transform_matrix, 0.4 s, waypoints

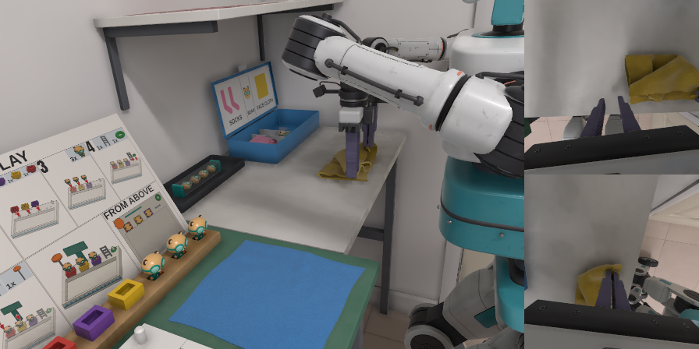R 359 -326 57, 0 9 -100, -100 -1 0, 4. L 350 -123 54, 0 0 -100, 11 -99 0, 30. Base. Camera 110 786 459, 44 -80 -40, -89 -45 -8
right matrix: 0.006 -1.000 0.004 0.359 -0.996 -0.006 0.090 -0.326 -0.090 -0.005 -0.996 0.057; gripper: 0.004
left matrix: 0.994 0.106 -0.001 0.350 0.106 -0.994 0.003 -0.123 -0.001 -0.003 -1.000 0.054; gripper: 0.030
base: 0.000 0.000 0.000

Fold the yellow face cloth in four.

right matrix: 0.022 -1.000 0.003 0.365 -0.996 -0.022 0.090 -0.320 -0.090 -0.005 -0.996 0.056; gripper: 0.000
left matrix: 0.993 0.122 -0.001 0.352 0.122 -0.993 0.003 -0.117 -0.001 -0.003 -1.000 0.053
base: 0.000 0.000 -0.027
